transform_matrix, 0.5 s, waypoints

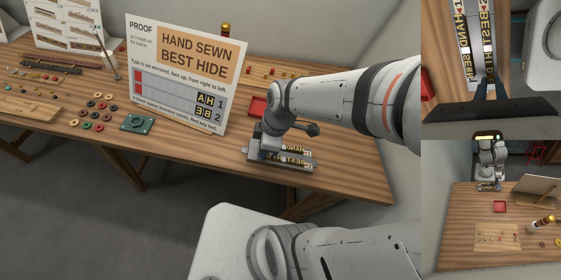R 315 98 53, 0 0 -100, -100 -6 0, 17. Base. Camera -8 170 541, 54 16 -83, 29 -96 0
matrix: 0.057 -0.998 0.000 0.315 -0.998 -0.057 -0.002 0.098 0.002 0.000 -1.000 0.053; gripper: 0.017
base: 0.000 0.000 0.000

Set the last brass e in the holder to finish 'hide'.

matrix: 0.057 -0.998 0.000 0.316 -0.998 -0.057 -0.002 0.095 0.002 0.001 -1.000 0.039; gripper: 0.009
base: 0.001 0.000 0.000
